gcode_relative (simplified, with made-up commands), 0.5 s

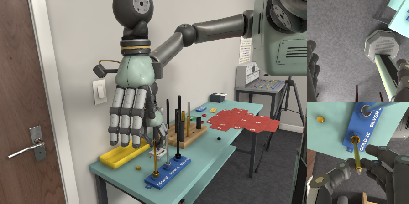R 496 86 146, -6 -3 -100, -99 -10 6, 4, tips 0 -12 145, 23 21 147, 0 10 145, -23 21 147. L 407 420 367, 0 0 -100, 0 -100 0, 126, tips 0 76 145, 23 -74 147, 0 -74 147, -23 -74 147. Base. Camera 241 795 524, 32 -91 -26, -95 -32 -4

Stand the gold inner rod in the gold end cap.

T1 G91 G1 X1.0 Y-0.4 Z-4.0 A0.0 B0.0 C0.0 S0.0
